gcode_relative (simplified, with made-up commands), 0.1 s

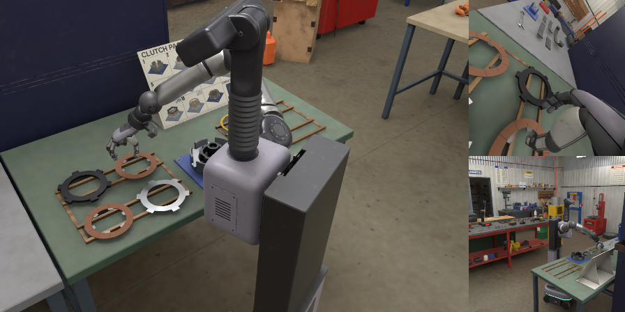R 524 -83 99, 0 0 -100, 73 68 0, 50, tips 13 9 104, 19 71 105, 5 71 105, -8 34 55. Base. Camera -307 620 928, 41 -67 -62, -84 -54 2

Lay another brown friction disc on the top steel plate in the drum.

G91 G1 X2.4 Y-11.1 Z-7.4 A0.0 B0.0 C0.0 S53.4
